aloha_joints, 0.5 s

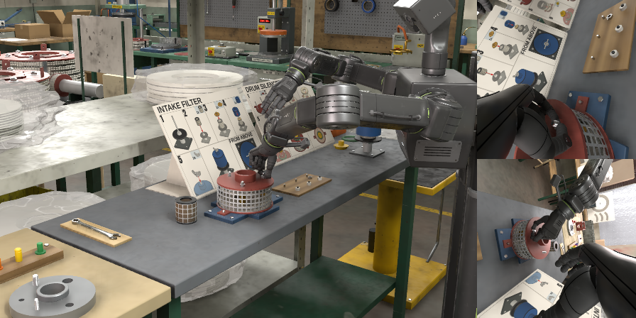R joints 96 59 -79 124 82 -57 -21, 492 -125 231, 53 -8 -84, 16 99 0, 72, tips 13 -3 104, 18 82 105, 4 81 105, -11 82 102, -23 82 89. L joints 106 39 -117 112 76 -35 12, 507 59 83, 17 8 -98, -42 91 1, 2, tips 19 -30 91, 15 -51 92, 5 -37 53, -8 -35 48, -18 -34 43. Torso joints 643. Base. Camera 388 1690 614, 11 -95 -28, -99 -12 1
[1.843, 0.680, -2.042, 1.949, 1.329, -0.605, 0.213, 0.02, 0.019, -0.030, 0.091, 0.015, -0.051, 0.092, 0.005, -0.037, 0.053, -0.008, -0.035, 0.048, -0.018, -0.034, 0.043, 1.668, 1.027, -1.380, 2.172, 1.436, -0.994, -0.374, 0.90, 0.013, -0.003, 0.104, 0.018, 0.082, 0.105, 0.004, 0.081, 0.105, -0.011, 0.082, 0.102, -0.023, 0.082, 0.089, 0.643, 0.000, 0.000, 0.000]

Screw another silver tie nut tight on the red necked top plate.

[1.840, 0.682, -2.048, 1.933, 1.404, -0.570, 0.083, 0.00, 0.018, -0.050, 0.078, 0.020, -0.031, 0.078, 0.005, -0.038, 0.052, -0.008, -0.036, 0.047, -0.018, -0.035, 0.042, 1.668, 1.028, -1.380, 2.172, 1.437, -0.994, -0.375, 0.90, 0.013, -0.004, 0.104, 0.018, 0.082, 0.104, 0.004, 0.082, 0.105, -0.010, 0.081, 0.102, -0.023, 0.082, 0.089, 0.643, 0.000, 0.000, 0.000]
